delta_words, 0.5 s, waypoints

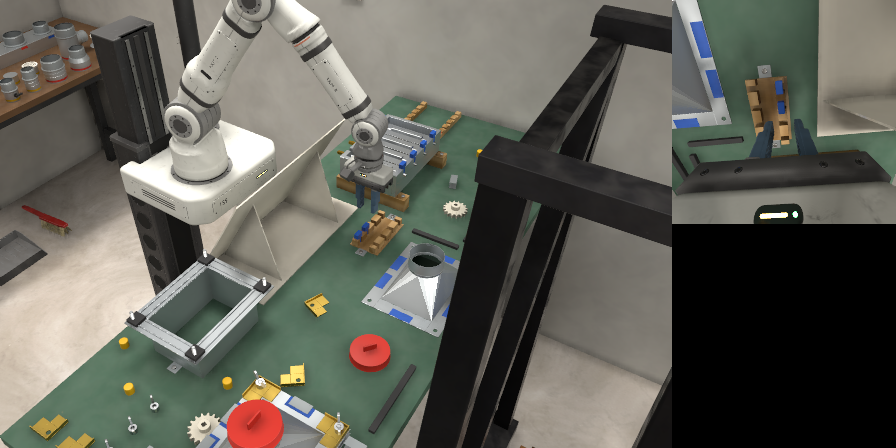R 69 961 1223, 0 100 1, -84 0 54, 29. Base. Camera 1051, -1 64 77, 100 1 0

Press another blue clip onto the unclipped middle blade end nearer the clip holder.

R left 4 down 26 near 12 tipaway 0 B500500500
